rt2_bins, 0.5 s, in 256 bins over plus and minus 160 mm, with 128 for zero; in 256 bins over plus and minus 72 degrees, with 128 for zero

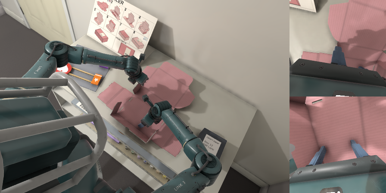R 473 -11 17, 0 31 -95, 100 1 0, 80. L 593 135 91, 36 -1 -93, 0 -100 1, 0. Base. Camera 65 -217 968, 46 26 -85, 62 -78 9

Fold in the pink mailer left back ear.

0 128 128 128 128 128 128 69 92 128 128 128 128 128 253 128 128 128
